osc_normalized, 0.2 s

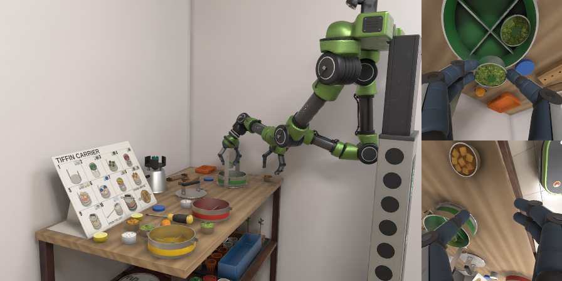R 468 -117 913, 25 7 -97, -95 19 -23, 65, tips 0 -42 145, 12 41 147, -12 40 146. L 680 -53 929, 14 -14 -98, 70 71 0, 42, tips 0 30 145, 12 -27 146, -12 -32 147. Base. Camera -259 1615 1342, 53 -83 -15, -84 -54 2

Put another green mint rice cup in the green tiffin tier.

[0.000, 0.000, 0.000, 0.000, 0.000, 0.000, -0.04, 0.000, 0.000, 0.000, 0.000, 0.000, 0.000, 0.000, 0.000, 0.000, -0.002, -0.001, -0.103, 0.000, 0.000, 0.000, 0.57, 0.000, 0.000, 0.000, 0.000, 0.000, 0.000, 0.000, 0.000, 0.000, 0.000, 0.000, 0.000]
